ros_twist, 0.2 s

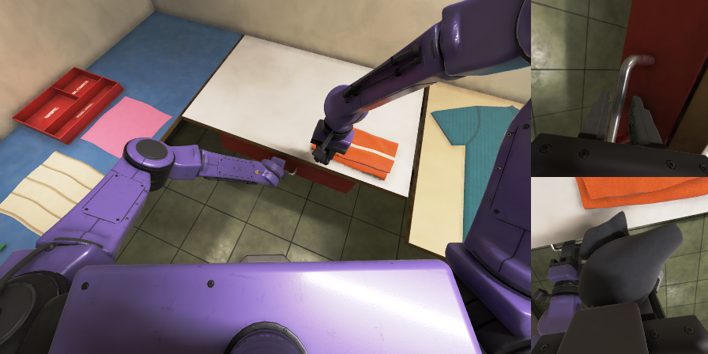R 451 -180 907, 0 0 -100, -43 -90 -1, 24. L 522 -65 696, 52 -24 -82, 75 -34 57, 29. Base. Camera 113 -1 1461, 44 -1 -90, -2 -100 0

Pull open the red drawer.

right_twist: {linear: {x: 0.000, y: 0.000, z: 0.000}, angular: {x: 0.00, y: 0.00, z: 0.00}}
right_gripper: {position: 0.014}
left_twist: {linear: {x: 0.000, y: -0.001, z: -0.002}, angular: {x: 0.00, y: 0.00, z: 0.00}}
left_gripper: {position: 0.029}
cmd_vel: {linear: {x: 0.000, y: 0.000}, angular: {z: 0.00}}
